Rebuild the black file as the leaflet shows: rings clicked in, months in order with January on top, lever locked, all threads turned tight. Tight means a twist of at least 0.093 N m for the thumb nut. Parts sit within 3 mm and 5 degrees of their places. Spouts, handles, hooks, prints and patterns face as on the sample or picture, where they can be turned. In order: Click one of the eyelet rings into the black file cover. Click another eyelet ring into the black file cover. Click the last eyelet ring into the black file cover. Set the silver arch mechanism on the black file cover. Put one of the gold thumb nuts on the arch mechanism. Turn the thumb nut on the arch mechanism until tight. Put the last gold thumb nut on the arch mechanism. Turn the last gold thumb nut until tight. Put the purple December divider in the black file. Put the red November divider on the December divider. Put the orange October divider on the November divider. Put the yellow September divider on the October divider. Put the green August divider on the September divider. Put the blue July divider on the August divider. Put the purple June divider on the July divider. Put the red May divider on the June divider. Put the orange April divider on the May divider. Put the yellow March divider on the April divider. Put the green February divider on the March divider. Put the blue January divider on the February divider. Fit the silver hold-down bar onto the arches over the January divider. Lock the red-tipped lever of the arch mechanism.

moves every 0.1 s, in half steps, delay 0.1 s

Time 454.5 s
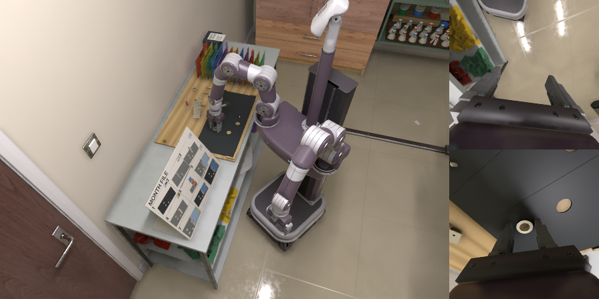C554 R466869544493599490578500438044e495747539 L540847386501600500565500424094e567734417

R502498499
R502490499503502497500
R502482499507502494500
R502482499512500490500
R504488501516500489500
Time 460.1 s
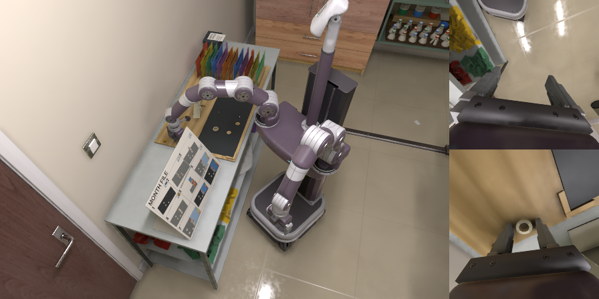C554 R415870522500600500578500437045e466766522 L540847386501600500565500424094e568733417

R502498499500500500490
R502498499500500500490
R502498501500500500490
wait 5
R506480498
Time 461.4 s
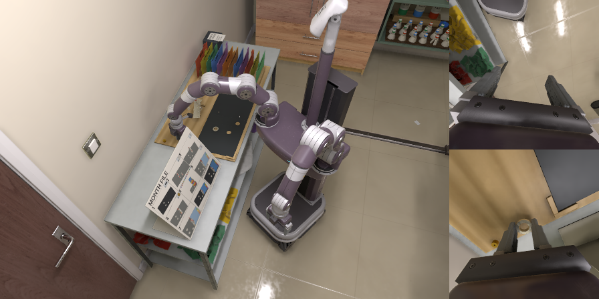C554 R420862522500600500578500437031e470759522 L540847386501600500565500424094e568733417

R596450499
R577462498
R552474499
R527488500
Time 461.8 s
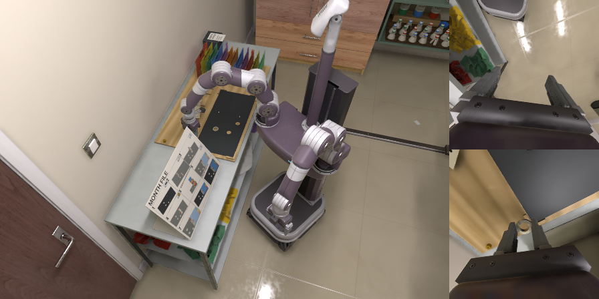C554 R438853522499600500578501437031e483744522 L540847386501600501565500424094e568733417

hold
hold
hold
hold
B494497500
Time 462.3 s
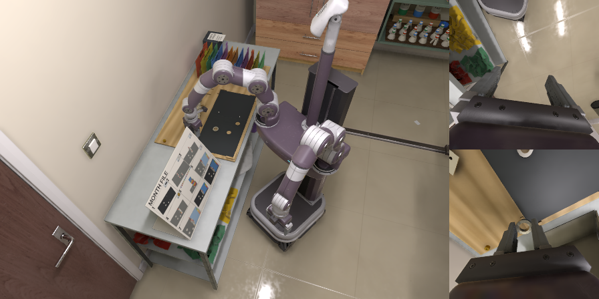C554 R439852522500600500578500437031e485742522 L540847386501600500565500424094e568733417

B485491501
B474484502
B464478502
B455473502
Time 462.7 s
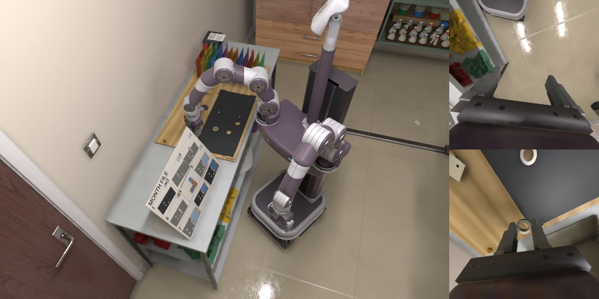C554 R441852527500600501578500438031e488742528 L543848392501600501566500425094e570733424

B449469503
B445467503
B444466503
B445466503
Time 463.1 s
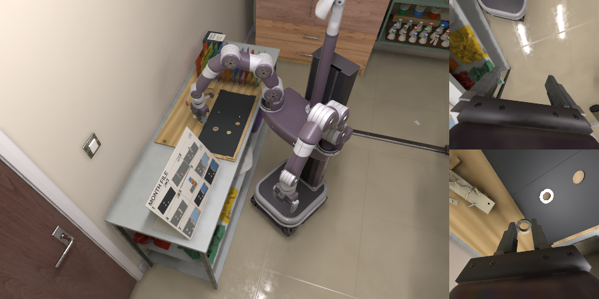C554 R448852547500600500579500438031e495742551 L550847412501600501566500425094e578733447

B447468503
B452471503
B459476502
B468481502
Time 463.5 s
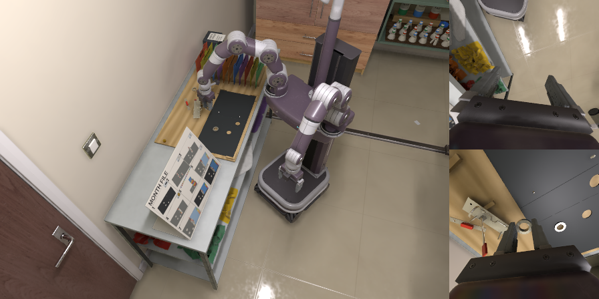C554 R456852574500600500579500439031e502742575 L560847441501600500567500426094e586734471

B478487501
B490493500
hold
hold
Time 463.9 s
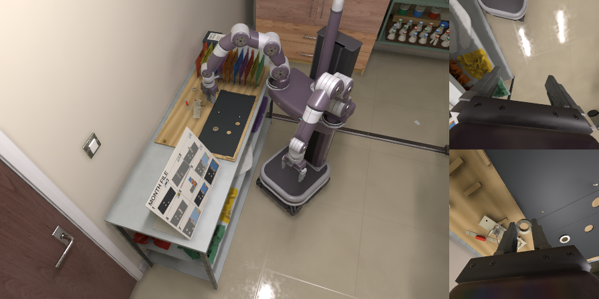C554 R460852585500600500579500439031e506742586 L564847452501600500567500426094e590734482

hold
hold
hold
R511500487
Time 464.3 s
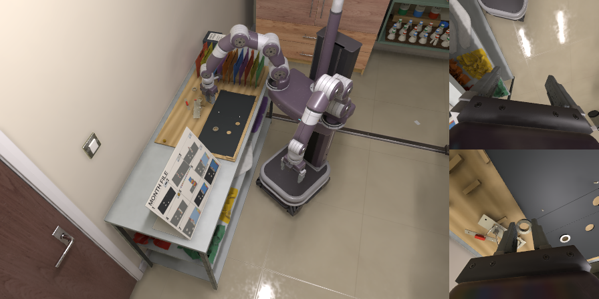C554 R459852584500600500579500439031e505742585 L563848451501600501567500426094e590733482

R522502465
R537504438
R550506416
R557508406498502501500
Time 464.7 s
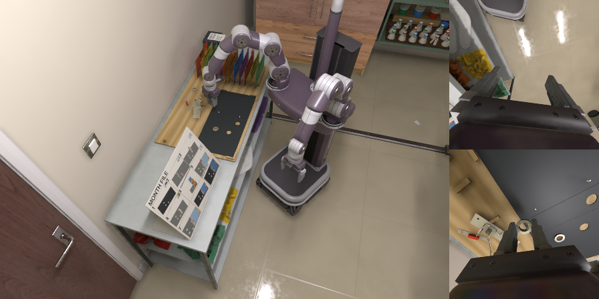C554 R463853577500600500579500439031e507741582 L563847451501600500567500426094e590734482

R558508401
R560510401498502499500
R558510401
R555510406
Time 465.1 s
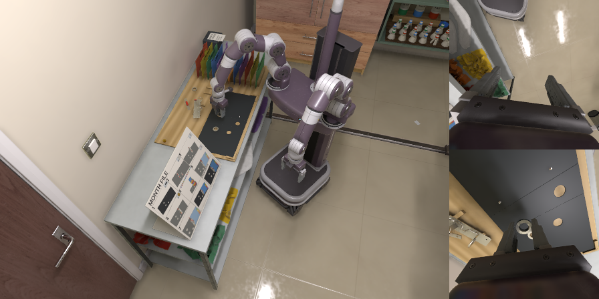C554 R475855557499600501578501438031e512740570 L563847451501600500567500426094e590733482

R552512415
R536520442
R519526472498502499500
R506518490
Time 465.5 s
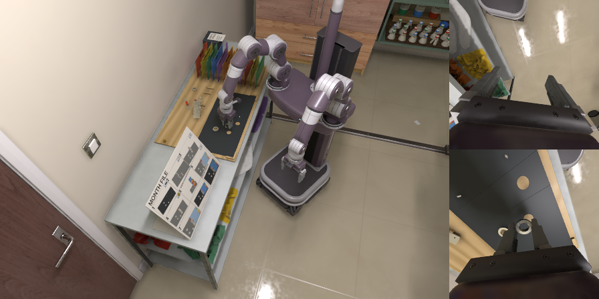C554 R485858540500600501578501438031e516742560 L563847451501600501567500426094e590733482

hold
hold
R502498501
R502500501
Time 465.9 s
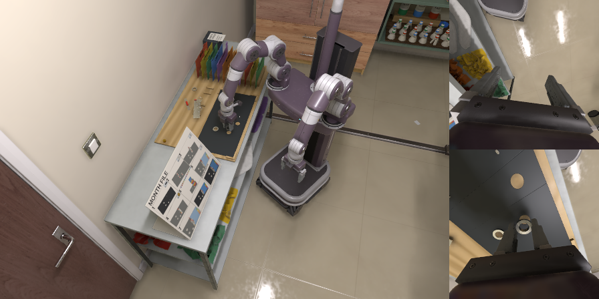C554 R485861539500600500578500437031e515743559 L563847451501600501567500426094e590733482

R500510500
R499520498
R501524498
R502522499
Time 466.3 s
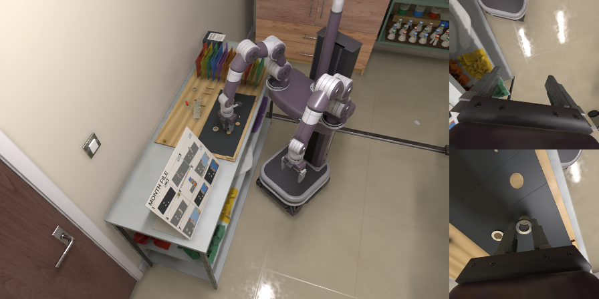C554 R485863538500600500578500437031e514745558 L563847451501600501567500426094e590733482

R500520500
R500516500
R501512502
R502510501
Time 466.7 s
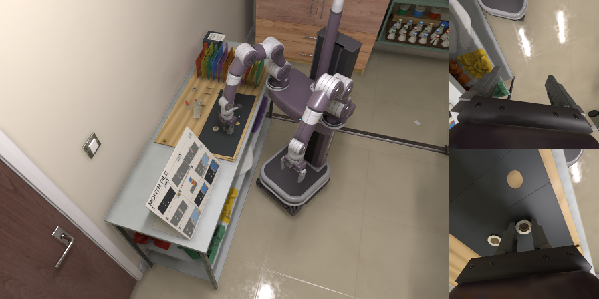C554 R485868538500600500578500437031e512748556 L563847451501600501567500426094e590733482

hold
R500500500
hold
hold
R501500502500500500513
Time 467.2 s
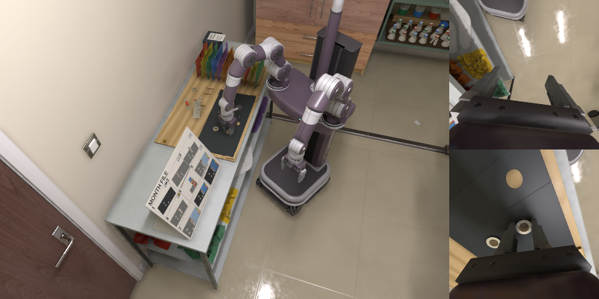C554 R485869538500600500578500437031e511749556 L563847451501600501567500426094e590733482

R501498502
R502492501
R502484499
R500482500
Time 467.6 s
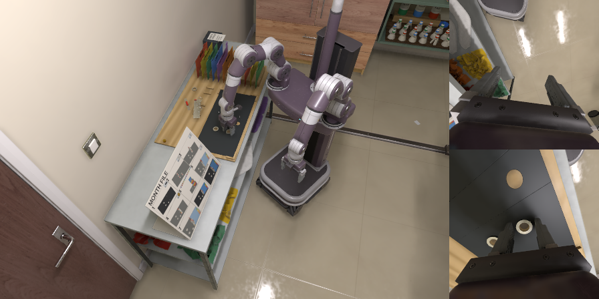C554 R485868538500600500578500437044e511749556 L563847451501600501567500426094e590733482

R501484502
R501490502
hold
hold
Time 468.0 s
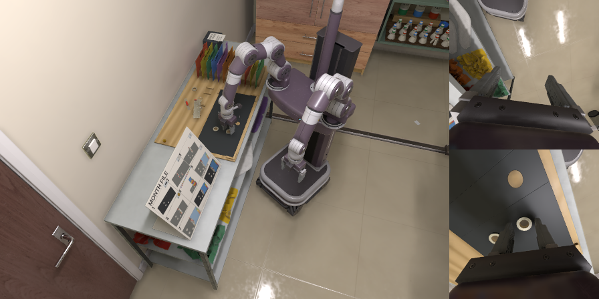C554 R485866538500600500578500437044e513747557 L563847451501600501567500426094e590733482

R502498501500500500470
hold
hold
hold
hold
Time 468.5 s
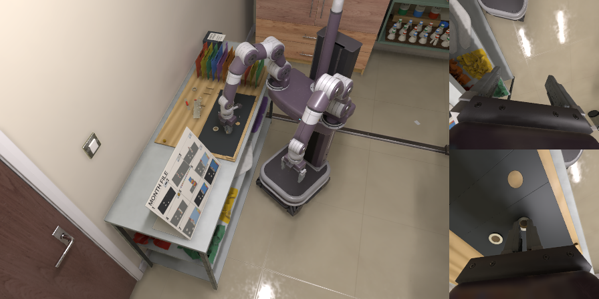C554 R485866538500600500578500437014e513747557 L563847451501600501567500426094e590733482

R500506500
R501514502
R502520501
R502522501
R502526499
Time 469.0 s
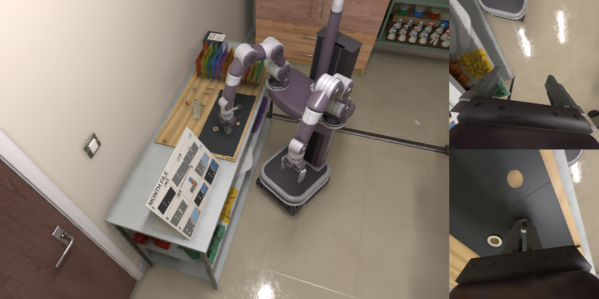C554 R485868538500600500578500437014e512748556 L563847451501600501567500426094e590733482

R502532499
R502534499
hold
hold
R502518501
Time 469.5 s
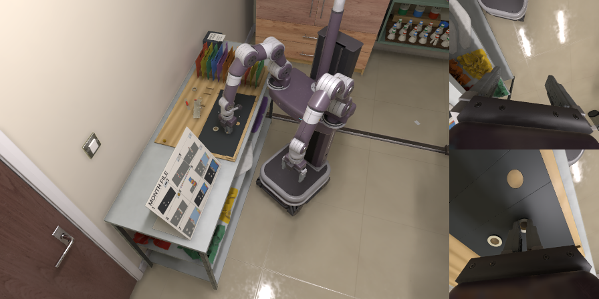C554 R485868538500600500578500437014e511749556 L564847451501600500567500426094e590734482

R501498502500500500532
R496470509500498500500
R488442524500496500500
R474442555500492500500
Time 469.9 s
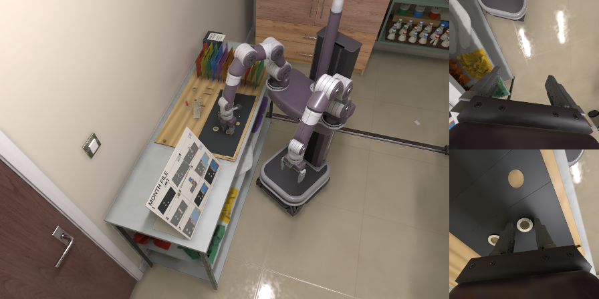C554 R484866539500600500578500438046e512747557 L563848451501600501567500426094e590734482

R458458580502488499500
R449468593504484499500
R445472596504484499500
R445472596506484498500
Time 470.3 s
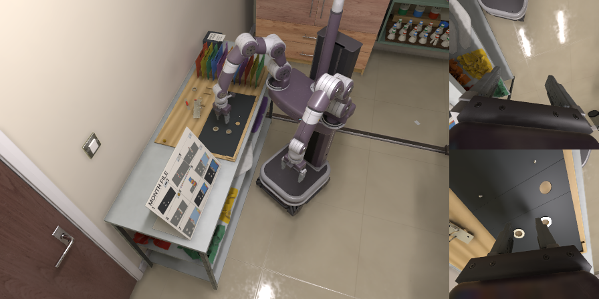C554 R478857551501600501582500443046e512741568 L564847451501600501567500426094e590733482

R446474598506484498500
R446478598506484498500
R446484598506484498500
R444490598506484500500
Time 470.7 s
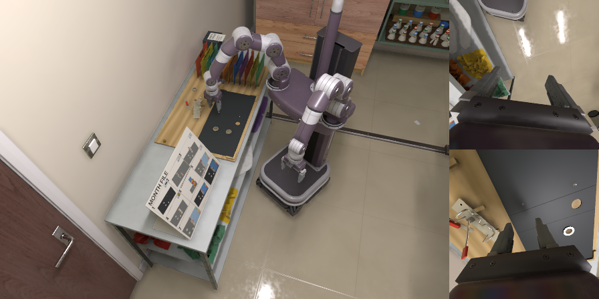C554 R465851573502600503589499454046e508740578 L563847451501600501567500426094e590733482

R444496598504484501500
R444502598504484501500
R444506598506484500500
R446512598506484500500
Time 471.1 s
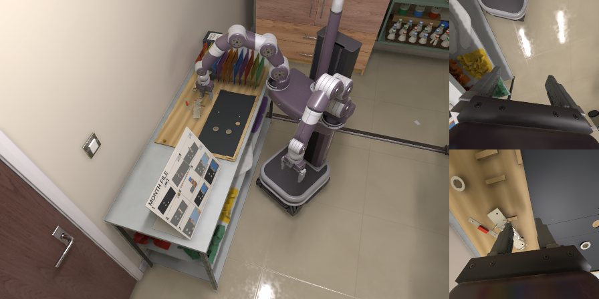C554 R453851593503600506594500465046e501745588 L563847451501600501567500426094e590733482

R446518598506486500500
R445520596506486500500
R445520596504484501500
R448522591504484501500
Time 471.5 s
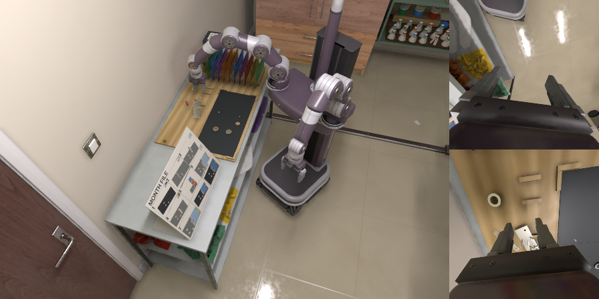C554 R441854613503600509597499475046e493754598 L563847451501600501567500426094e590733482

R456522581504486501500
R471526552504492501500
R487526526502496501500
R496516509
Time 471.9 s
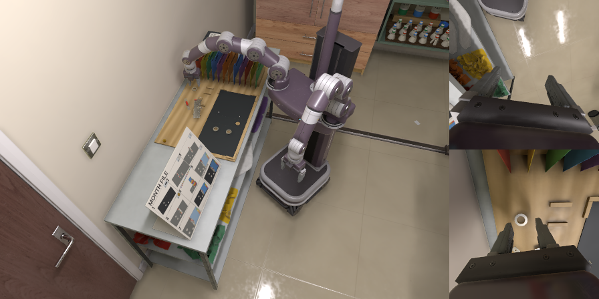C554 R432860629503599511599499484046e487766606 L563847451501600500567500426094e590733482

R499504502
hold
hold
R501508496
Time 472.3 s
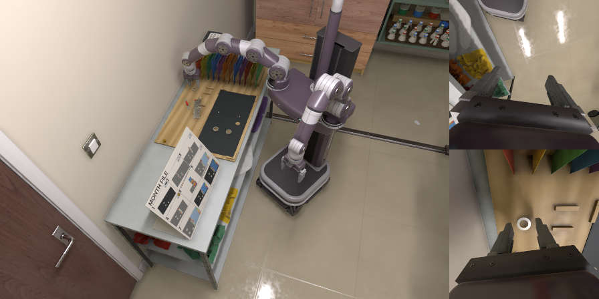C554 R431862630502599511599500485046e486769607 L563847451501600501567500426094e590733482

R500518494
R500522494
R498522494
R501520496
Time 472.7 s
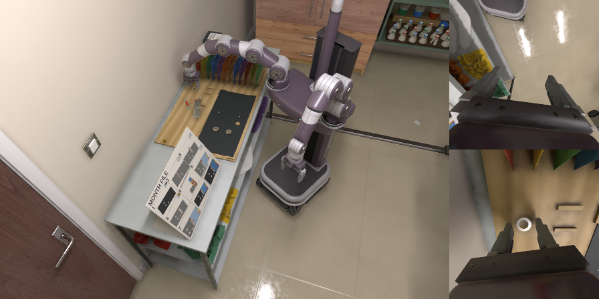C554 R430865629502599511599499485046e485771607 L563847451501600500567500426094e590733482

R502516499
hold
R502502499
R502498499501500502460
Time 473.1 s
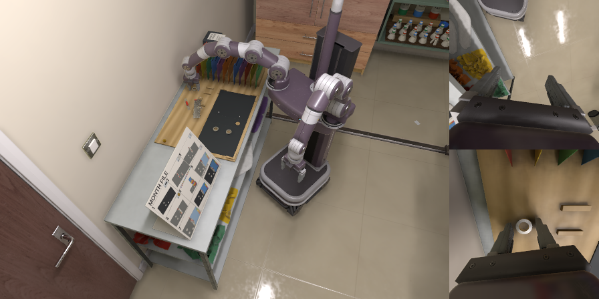C554 R430869629502599512599500485046e485774607 L563847451501600500567500426094e590733482

R502498499500500500460
R504496499500500500468
hold
hold
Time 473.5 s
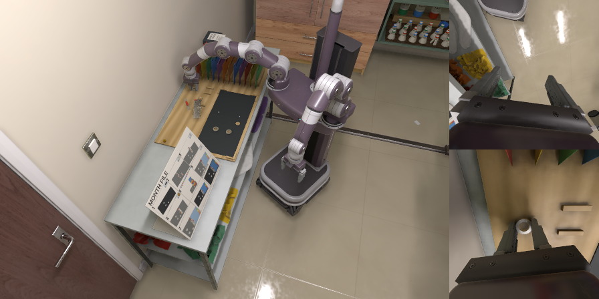C554 R430870629502599512599500485031e485774607 L563847451501600500567500426094e590733482

hold
R504482499
R509466494
R528454472
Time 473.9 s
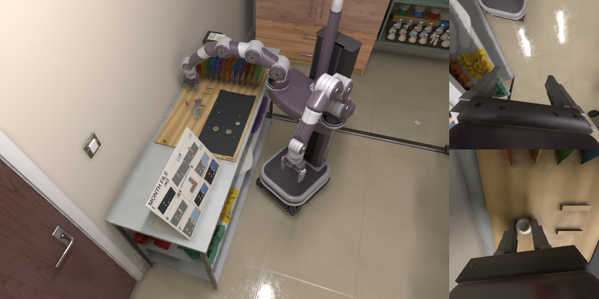C554 R430869629502599512599500485031e485773606 L563847451501600500567500426094e590733482

R548452449
R565458433
R573470424
R576478421
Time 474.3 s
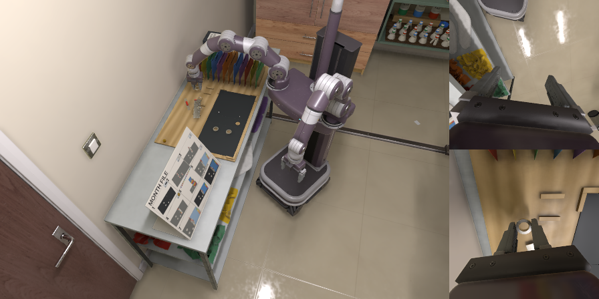C554 R438860619501599512599501485031e491759601 L563847451501600500567500426094e590734482

R575480419
R575482419
R575484419
R577488419
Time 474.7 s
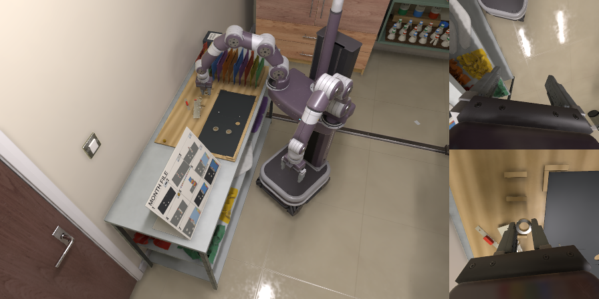C554 R454856603501599512599501485031e500747592 L563847451501600500567500426094e590733482

R577492419
R577496419
R577498419
R575502419
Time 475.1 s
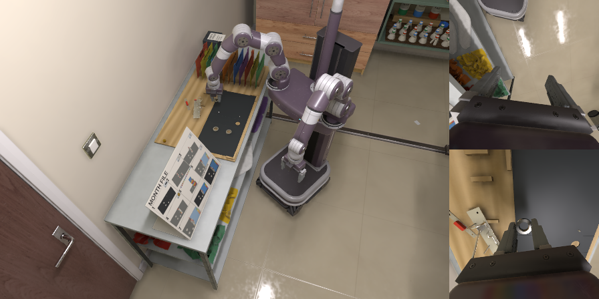C554 R470854586501599512599501485031e509740582 L563847451501600500567500426094e590733482

R575506419
R577510419
R575510419
R572510422
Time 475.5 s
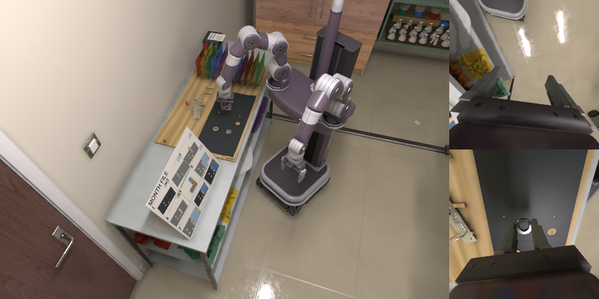C554 R485855569501599513599501485031e517737573 L563847451501600500567500426094e590733482

R564514431
R544522455
R521526480
R507518494
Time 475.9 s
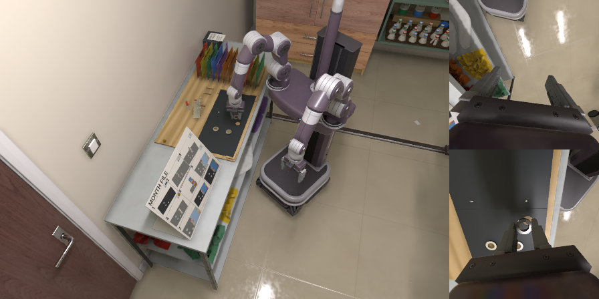C554 R498858555501599513599501485031e522738564 L563847451501600501567500426094e590733482

hold
hold
R502498499
R502500499
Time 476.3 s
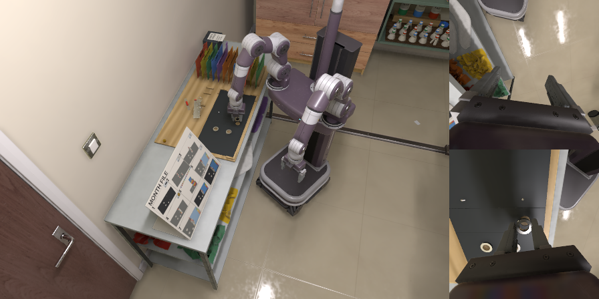C554 R498861555502599512599500485031e521740563 L563847451501600501567500426094e590733482

R501508496
R499518490
R499522488
R497522490
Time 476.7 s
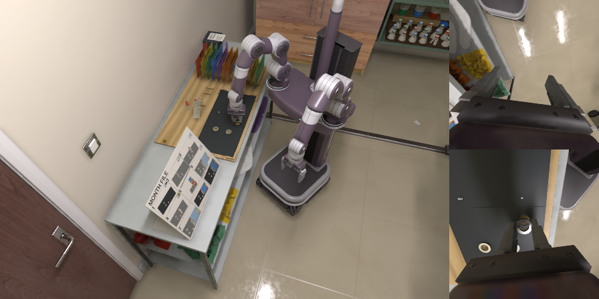C554 R498863553502599512599500485031e520742562 L563847451501600501567500426094e590733482

R499520496
R499516498
R502512499
R502510501
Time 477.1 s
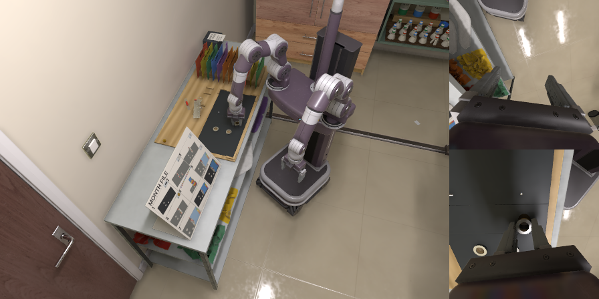C554 R498867552502599512599500485031e517745559 L563847451501600501567500426094e590733482

hold
hold
hold
R501502502500500500513
R501498502
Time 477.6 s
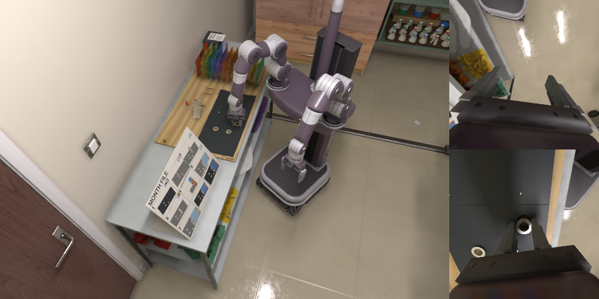C554 R498869552502599512599500485031e517746559 L563847451501600501567500426094e590733482

R501490502496500501500
R501480502490500503500
R503482503484500502500
R503490503482500503500
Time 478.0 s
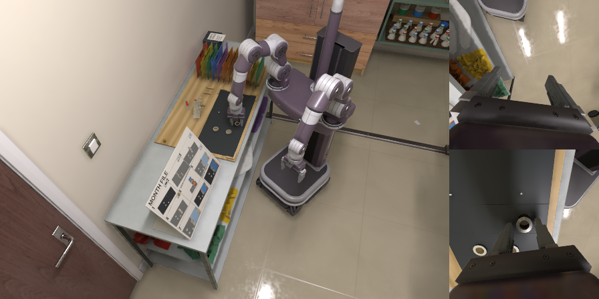C554 R498867552501600509599500485044e517744561 L563847451501600501567500426094e590733482

R501496502486500502500
hold
R501500502500500500500
R501500502500500500470
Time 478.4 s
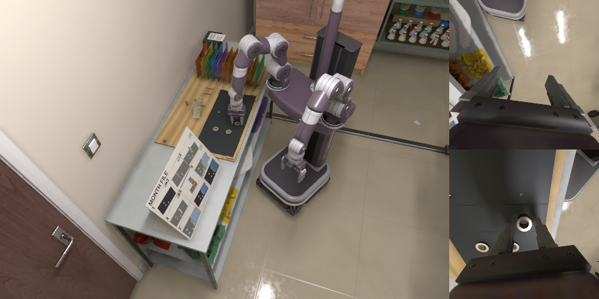C554 R498866552500600499599500485044e517742564 L563847451501600501567500426094e590733482

R502498501500500500500
hold
hold
R500500500
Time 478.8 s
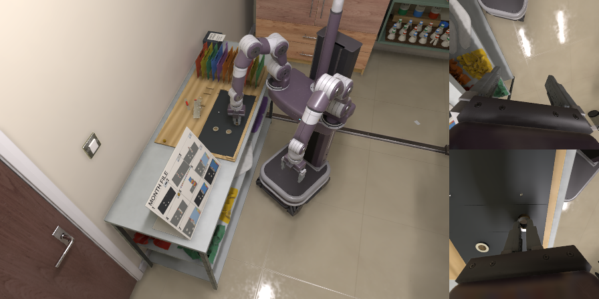C554 R498866552500600500599500485014e517742564 L563847451501600501567500426094e590733482

R500506500
R502514501
R502520501
R501522502
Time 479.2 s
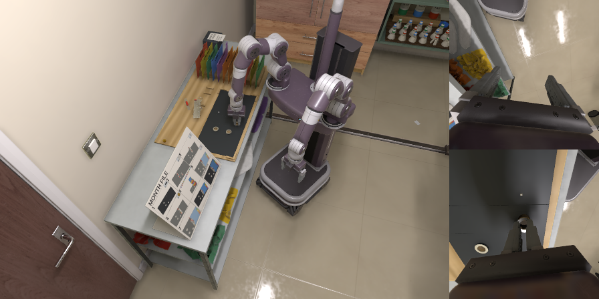C554 R498867552500600500599500485014e516743563 L563847451501600501567500426094e590733482

R501532502
R501538502
R501540502
hold
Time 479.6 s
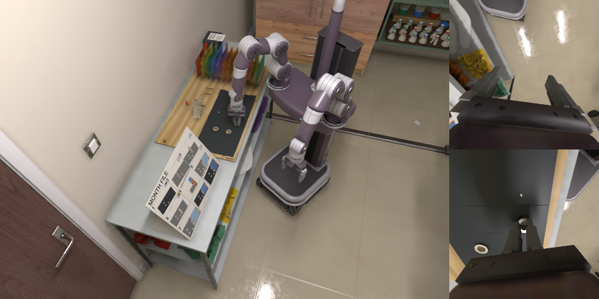C554 R498867552500600499599500485014e516744563 L564847451500600500567500426094e590733482

hold
R501528502
R501518502
R501512502
